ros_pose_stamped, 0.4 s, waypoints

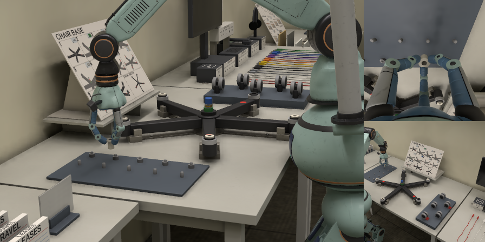R 529 206 83, 0 -1 -100, 87 -50 0, 18, tips 0 -18 146, 14 9 146, -15 7 146. Base. Camera -199 1598 582, 34 -90 -28, -94 -34 -2
pose: {position: {x: 0.5291, y: 0.2062, z: 0.0831}, orientation: {x: 0.865, y: 0.501, z: -0.001, w: 0.002}}
gripper: {position: 0.0180}
thumb: {thumb_x: 0.0000, thumb_y: -0.0178, thumb_z: 0.1458}
index: {index_x: 0.0143, index_y: 0.0085, index_z: 0.1464}
middle: {middle_x: -0.0149, middle_y: 0.0069, middle_z: 0.1458}
base: {forward: 0.0000, left: 0.0000, turn_left: 0.000}

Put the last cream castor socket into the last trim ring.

pose: {position: {x: 0.5022, y: 0.1330, z: 0.1149}, orientation: {x: 0.865, y: 0.501, z: -0.009, w: 0.014}}
gripper: {position: 0.0034}
thumb: {thumb_x: 0.0000, thumb_y: -0.0039, thumb_z: 0.1392}
index: {index_x: -0.0050, index_y: -0.0032, index_z: 0.1348}
middle: {middle_x: 0.0030, middle_y: -0.0010, middle_z: 0.1360}
